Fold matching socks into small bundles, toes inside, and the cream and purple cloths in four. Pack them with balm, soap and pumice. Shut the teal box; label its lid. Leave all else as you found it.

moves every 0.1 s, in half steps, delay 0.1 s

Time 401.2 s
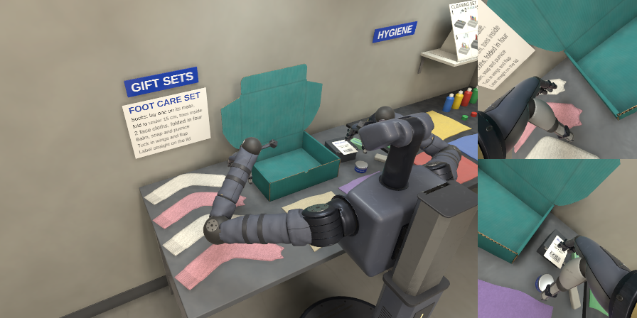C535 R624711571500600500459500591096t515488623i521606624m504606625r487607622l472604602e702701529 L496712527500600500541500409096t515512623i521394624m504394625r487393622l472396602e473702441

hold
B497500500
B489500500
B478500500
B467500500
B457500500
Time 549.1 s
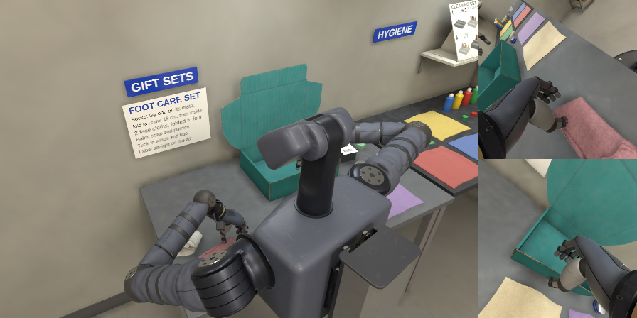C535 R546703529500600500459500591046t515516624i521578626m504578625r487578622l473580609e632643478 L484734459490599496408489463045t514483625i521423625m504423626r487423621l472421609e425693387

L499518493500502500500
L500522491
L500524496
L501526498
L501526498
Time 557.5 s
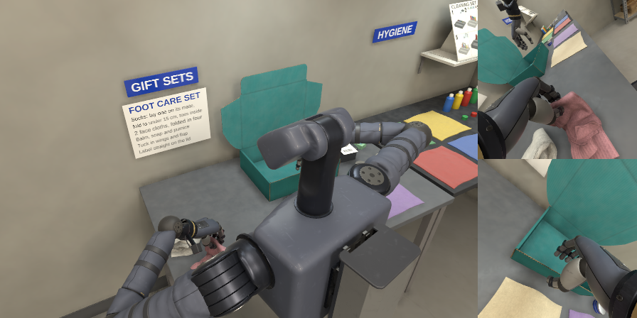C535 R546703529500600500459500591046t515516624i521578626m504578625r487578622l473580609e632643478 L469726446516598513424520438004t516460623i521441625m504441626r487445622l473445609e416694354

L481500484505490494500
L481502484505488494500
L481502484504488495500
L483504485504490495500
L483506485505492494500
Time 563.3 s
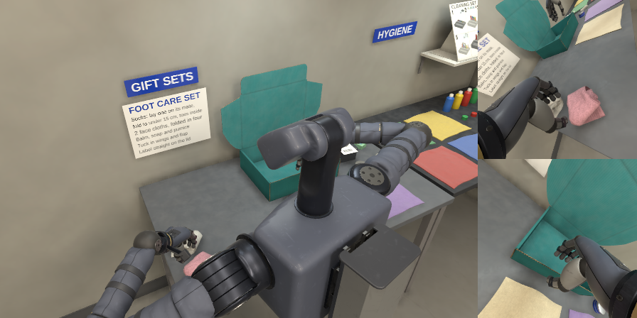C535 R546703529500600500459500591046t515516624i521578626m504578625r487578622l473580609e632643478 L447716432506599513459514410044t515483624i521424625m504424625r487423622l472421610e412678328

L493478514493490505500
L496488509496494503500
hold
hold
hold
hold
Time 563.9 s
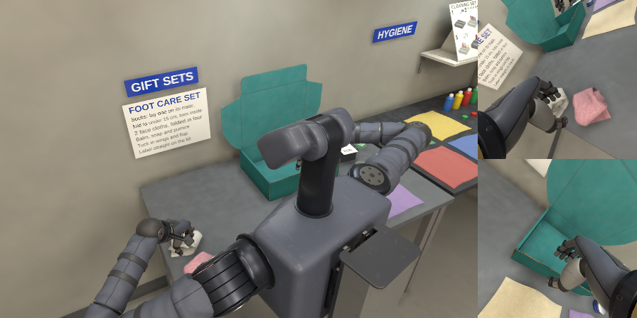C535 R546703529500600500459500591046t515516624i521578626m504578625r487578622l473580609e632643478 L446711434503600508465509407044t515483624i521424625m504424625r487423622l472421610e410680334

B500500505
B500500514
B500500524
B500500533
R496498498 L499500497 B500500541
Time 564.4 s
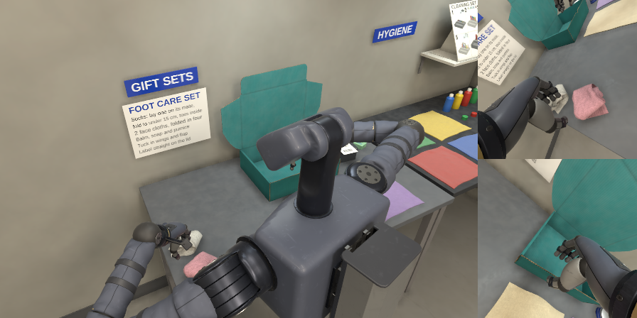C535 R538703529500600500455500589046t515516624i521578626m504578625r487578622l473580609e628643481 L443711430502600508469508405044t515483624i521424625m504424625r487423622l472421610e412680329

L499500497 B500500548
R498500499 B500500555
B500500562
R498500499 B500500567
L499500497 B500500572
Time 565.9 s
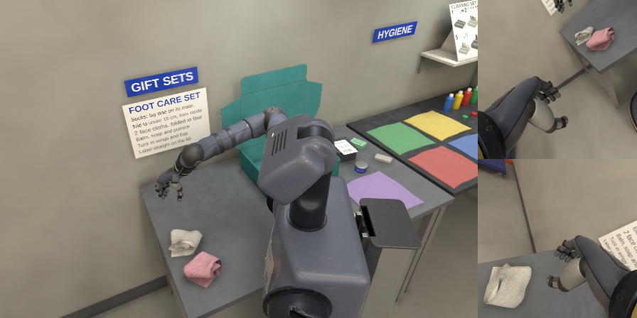C535 R426703481500600500405500530046t515516624i521578626m504578625r487578622l473580609e524643513 L430712343496600508547509412044t515483624i521424625m504424625r487423622l472421610e479680252

B500500553
B500500546
B500500538
R501500503 L499500502 B500500530
B500500521
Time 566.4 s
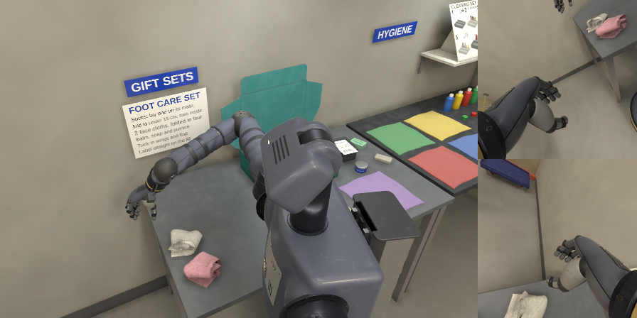C535 R408703459500600500401500512046t515516624i521578626m504578625r487578622l473580609e496643507 L437712324495600507562509422044t515483624i521424625m504424625r487423622l472421610e504680243

R501500503 B500500512
R503500504 L501500503 B498500504
B493500500
B485500499
B475500499
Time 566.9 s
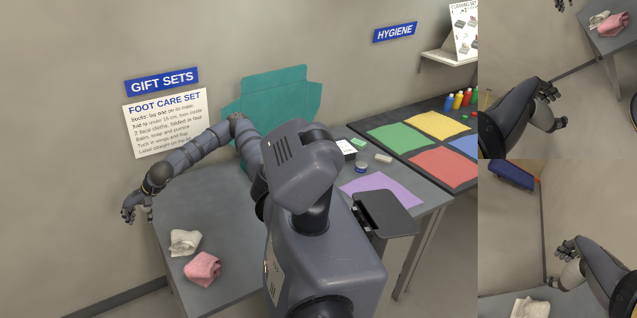C535 R407703455501600500400500509046t515516624i521578626m504578625r487578622l473580609e492643505 L441712322495600507564508424044t515483624i521424625m504424625r487423622l472421610e511680242

L504496500 B466500499
B459500500
B452500500
B446500500
B441500500
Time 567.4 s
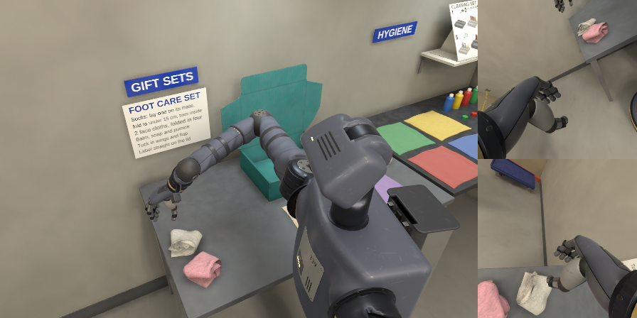C535 R429703458500600500400500509046t515516624i521578626m504578625r487578622l473580609e512643508 L462712325495600507564509424044t515483624i521424625m504424625r487423622l472421610e530680245

B437500500
B434500500
B432500500
B432500500
B433500500
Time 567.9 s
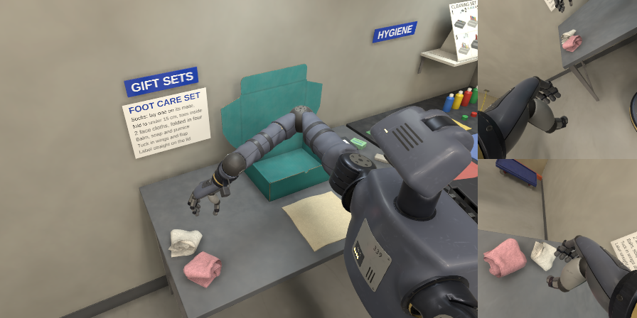C535 R465703463500600500400500509046t515516624i521578626m504578625r487578622l473580609e548643513 L499712329494600507564509424044t515483624i521424625m504424625r487423622l472421610e565680249

L500500500 B436500500
R498500499 B440500500
B445500500
B450500500
B457500500
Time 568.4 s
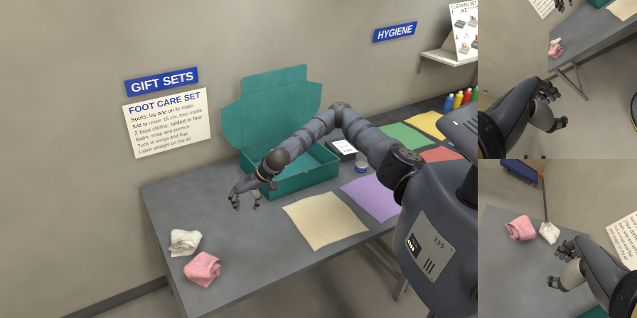C535 R499703467500600500400500509046t515516624i521578626m504578625r487578622l473580609e582643517 L532711334494600507564509424044t515483624i521424625m504424625r487423622l472421610e600680254

B465500500
B473500500
B481500500
B491500500
B498500497
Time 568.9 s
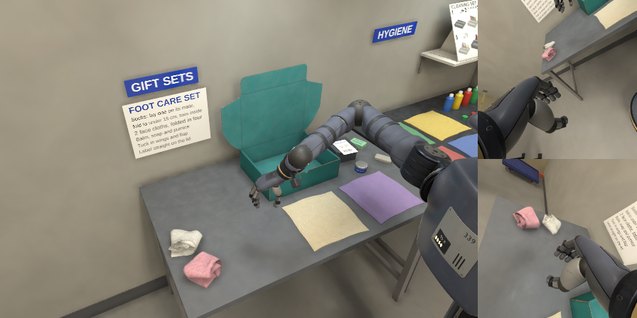C535 R514703469500600500400500509046t515516624i521578626m504578625r487578622l473580609e600643519 L548711336494600506564509424044t515483624i521424625m504424625r487423622l472421610e618680256

B500500492
B501500484
B501500476
B500500468
R503500504 L501500503 B500500461
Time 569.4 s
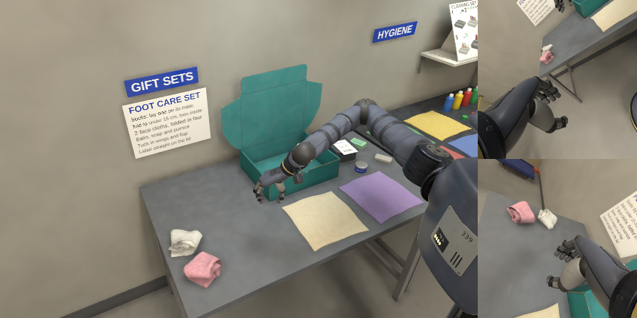C535 R519703477500600500401500515046t515516624i521578626m504578625r487578622l473580609e606643521 L545712341495600507560509420044t515483624i521424625m504424625r487423622l472421610e612680257

B500500454
L499500502 B500500448
B500500443
B500500438
R502500501 B500500433
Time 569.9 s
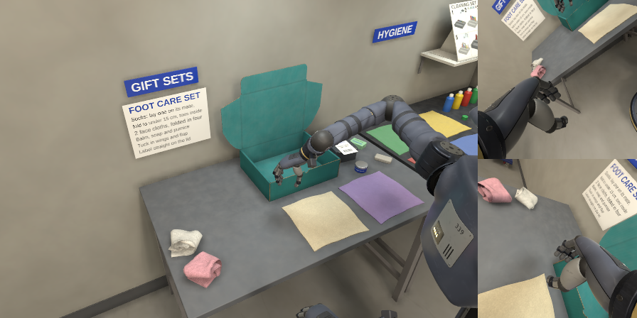C535 R540703500500600500406500534046t515516624i521578626m504578625r487578622l473580609e632644527 L538712363496600508543509410044t515483624i521424625m504424625r487423622l472421610e589680266

B500500428
R502500501 B500500425
B500500422
B500500420
B500500419
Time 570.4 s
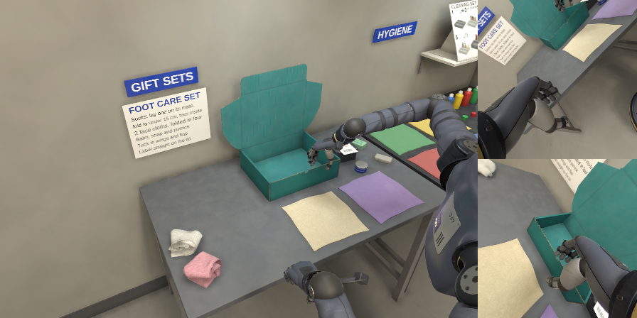C535 R577703526500600500419500559046t515516624i521578626m504578625r487578622l473580609e672644525 L536712395499600508516509402044t515483624i521424625m504424625r487423622l472421610e558680287

B500500419
B500500419
B500500420
B500500423
B500500425
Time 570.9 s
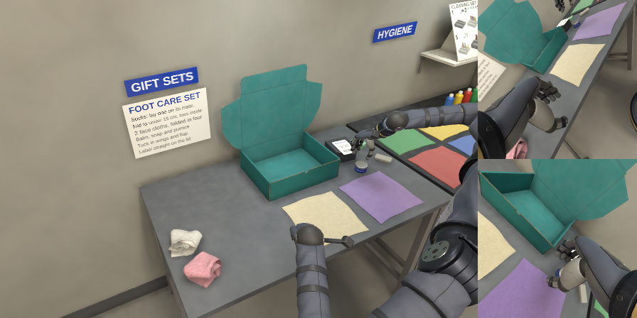C535 R623703541500600500442500581046t515516624i521578626m504578625r487578622l473580609e714644511 L544712429501600508484509402044t515483624i521424625m504424625r487423622l472421610e532680320

L500500500 B500500428
B500500432
B500500437
B500500443
R498498499 B500500449
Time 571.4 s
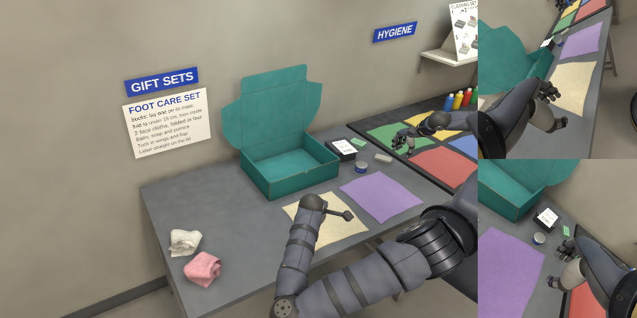C535 R665703542500600500465500594046t515516624i521578626m504578625r487578622l473580609e745644488 L559712454503600508459508409044t515483624i521424625m504424625r487423622l472421610e518680354

B500500455
B500500461
R498500499 B500500468
L499500497 B500500476
R497500501 B500500484
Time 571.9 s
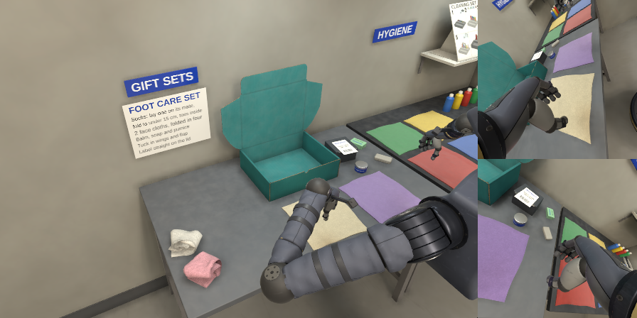C535 R688703537500600500480500598046t515516624i521578626m504578625r487578622l473580609e760644471 L570712467505600507446509416044t515483624i521424625m504424625r487423622l472421610e514680376

L496500498 B500500492
hold
R498500499
hold
hold
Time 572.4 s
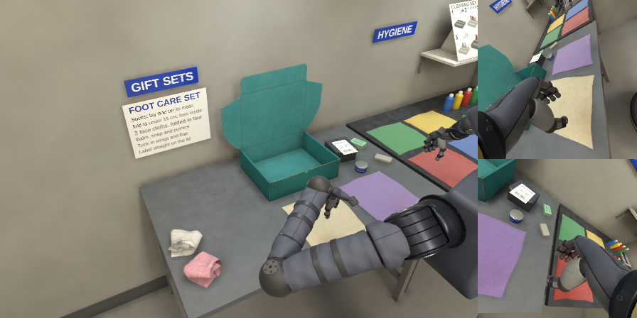C535 R691703537500600500482500598046t515516624i521578626m504578625r487578622l473580609e763643467 L571712468505600507444509418044t515483624i521424625m504424625r487423622l472421610e514680379

hold
R489500495t500505500i500495500m500495500r500495500l500496500 L498500499500498500500t500494500i500505500m500505500r500506500l500504500
R478500489500498500500 L495502497500494500500
R467502486500496500500t500505500i500495500m500495500r500495500l500496500 L493504496500492500500i500505500m500505500r500506500
R460504482502496501500t500504500i500495500m500495500r500496500l500496500 L491504496498490499500t500499500i500501500m500501500l500504500
R453504477502496501500t500501500i500499500m500499500l500496500 L490506493498488499500t501493499i500504499m500502499
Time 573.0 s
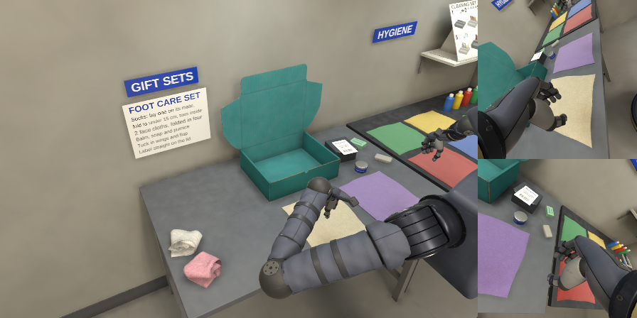C535 R687703535500600500480500598037t515521624i521573625m504573625r488573622l472576609e761643470 L571712468504600507447508416034t515477624i521429625m504429625r487429622l472425610e514680378

R444504473499496502500t501507499i500496499m500498500 L488508492500486500500t500499500i500501500m500501500
R436508467499494502500t500502500i500498500 L486508493501482498500t501492498i500505499m500503499
R431510464502492501500t501509498i500494499m500497499 L484510492499480497500t500499500i500500501m500501500
R427512462502492501500t500501500i500499500m500499500e457488548 L485512490498480499500t500492498i500504499m500502499
R425514461499492502500t500498500i500501500 L487514491498480499500t499505502i500498501m500499501
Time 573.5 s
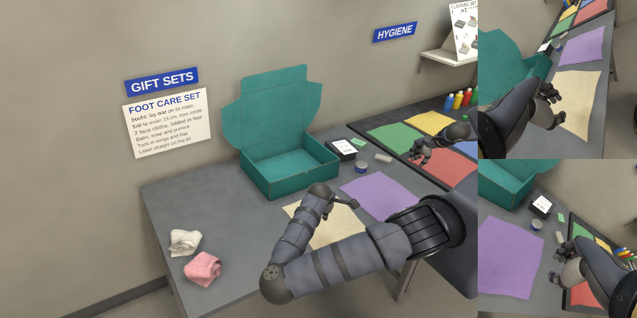C535 R673705528499600501476499597029t515526624i521569625m504570625r488570622l472572609e754642479 L567714466505600507459508409025t516472623i521432625m504431625r487430622l472428610e513678373

R428514460499492502500t499495501 L486514493498478499500
R429516459501492503500 L486514493498478499500
R433518460501492503500 L488514492498478499500t500502500i500499500
R435518459501492503500 L491516491498478499500
R437518460502492501500 L490516493498478499500
